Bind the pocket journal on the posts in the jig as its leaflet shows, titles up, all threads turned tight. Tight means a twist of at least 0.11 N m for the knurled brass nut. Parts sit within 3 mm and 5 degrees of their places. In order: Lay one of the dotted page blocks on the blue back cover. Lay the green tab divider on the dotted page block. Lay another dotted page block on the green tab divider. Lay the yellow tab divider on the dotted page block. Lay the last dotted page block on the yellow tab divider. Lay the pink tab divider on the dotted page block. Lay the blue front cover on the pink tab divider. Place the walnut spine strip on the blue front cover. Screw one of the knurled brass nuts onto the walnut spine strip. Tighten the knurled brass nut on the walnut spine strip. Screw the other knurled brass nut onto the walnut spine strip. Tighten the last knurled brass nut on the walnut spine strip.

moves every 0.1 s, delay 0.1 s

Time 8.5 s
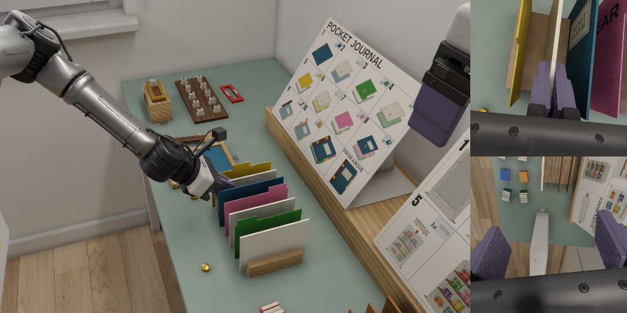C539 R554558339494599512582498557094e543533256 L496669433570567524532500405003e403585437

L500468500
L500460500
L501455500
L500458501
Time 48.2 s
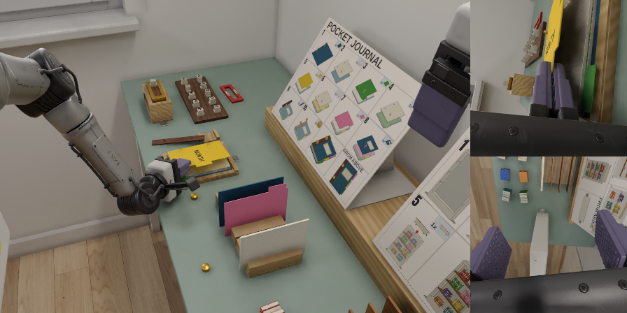C539 R554558339494599512582498557094e543533256 L467679469549513586507598482001e408600431

L500501500
hold
hold
L498500496
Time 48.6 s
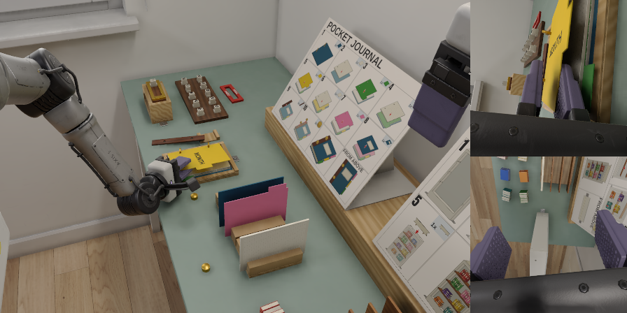C539 R554558339494599512582498557094e543533256 L467679469549514586506598481016e408600431

L493500488
L488500480
L485500475
L487496473497500499500
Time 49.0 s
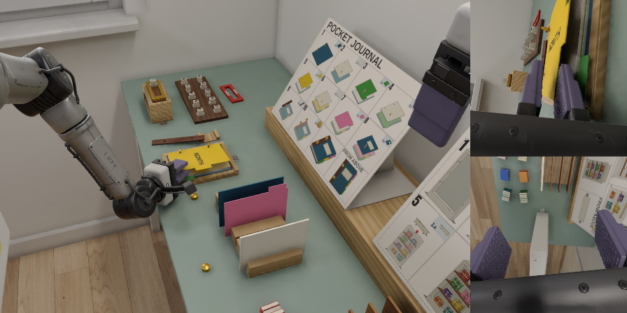C539 R554558339494599512582498557094e543533256 L464679463549514586506598480016e406599431

L492489473493500497500
L499482475489500496500
L506478476485500495500
L512480475482500494500
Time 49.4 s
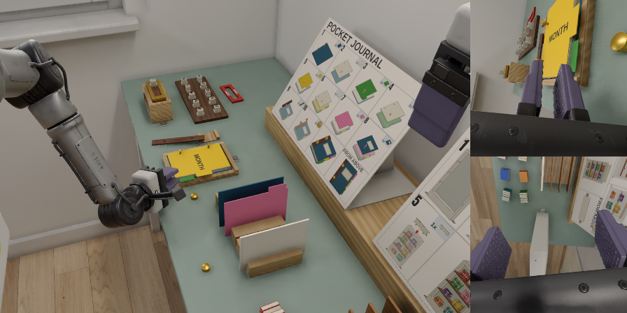C539 R554558339494599512582498557094e543533256 L462674452550522584510595469016e402592434

L517485472482500493500
L520490469482500493500
L521493466482500494500
L521494466482500494500
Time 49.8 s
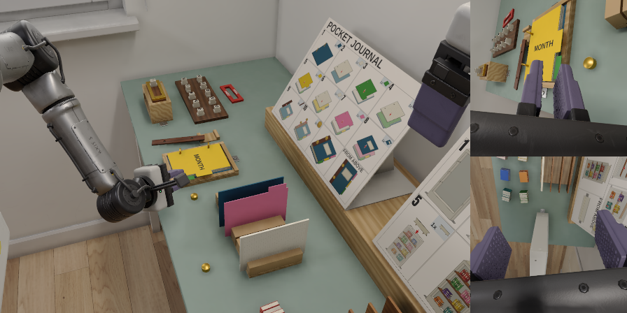C539 R554558339494599512582498557094e543533256 L468668440553538576518582446016e402588436

L521494466482500494500
L522494466482500493503
L522494466481500493500
L521494466482501494500
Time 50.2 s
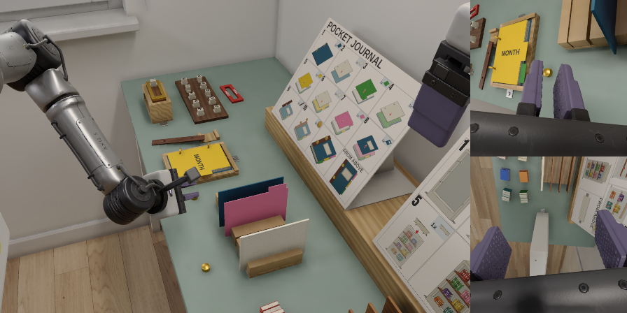C539 R554558339494599512582498557094e543533256 L477666426556551565525564427017e404589436

L521493466482501494500
L521494466482500494500e509505499
L522493466481500493500e510506499
L522493466482500493500e510508498
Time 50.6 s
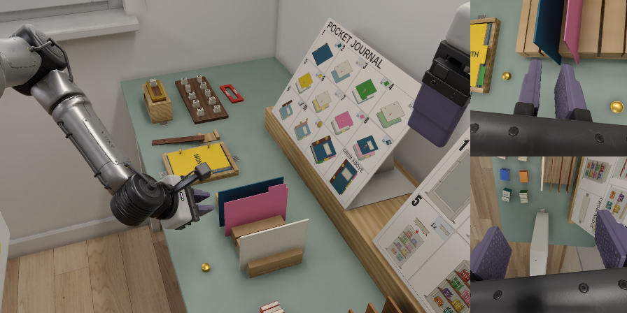C539 R554558339494599512582498557094e543533256 L486663412561561550530540413019e407591435

L521493465482500494500
L520493466482500494500
L520493468483500494500
L517494474486500495500
